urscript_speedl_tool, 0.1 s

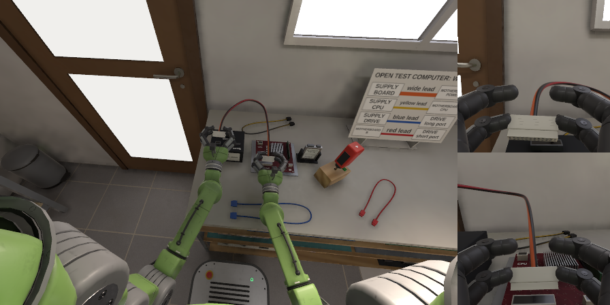R 170 642 450, 10 0 100, 100 0 -10, 31, tips 18 -23 130, 18 23 130, -18 31 132, -18 -31 132. L -38 547 507, 10 -17 98, 100 0 -10, 31, tips 18 23 131, 18 -24 130, -18 -32 132, -18 31 132. Base. Camera 1587, 0 81 58, 100 0 0

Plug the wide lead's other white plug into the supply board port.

speedl(in_tool([0.000, 0.000, 0.000, 0.00, 0.00, 0.00]), a=5) # right
rq_move(193) # right
set_thumb([0.000, 0.000, 0.000]) # right
set_index([0.000, 0.000, 0.000]) # right
set_middle([0.000, 0.000, 0.000]) # right
set_ring([0.000, 0.000, 0.000]) # right
speedl(in_tool([0.000, 0.000, 0.000, 0.00, 0.00, 0.00]), a=5) # left
rq_move(192) # left
set_thumb([0.000, 0.000, 0.000]) # left
set_index([0.000, 0.000, 0.000]) # left
set_middle([0.000, 0.000, 0.000]) # left
set_ring([0.000, 0.000, 0.000]) # left
set_base([0.000, 0.000, 0.00])
